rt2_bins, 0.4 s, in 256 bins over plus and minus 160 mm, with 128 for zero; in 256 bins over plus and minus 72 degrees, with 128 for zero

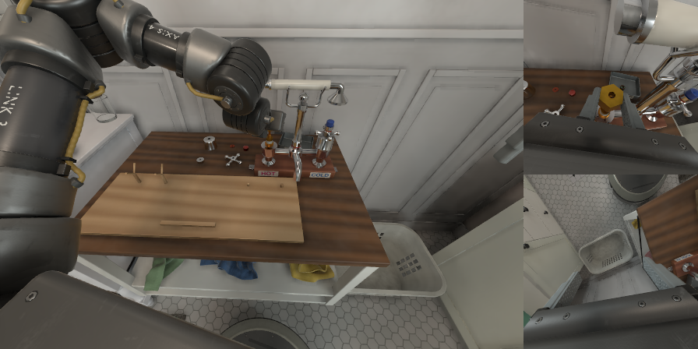R 472 -360 271, 0 0 -100, 0 100 0, 110. L 621 137 187, 85 -2 -53, -3 -100 0, 36. Base. Head 16 44. Camera 129 22 459, 69 20 -70, 27 -96 0

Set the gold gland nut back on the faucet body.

0 128 128 128 128 128 128 0 128 128 121 128 128 128 208 128 128 128 128 128
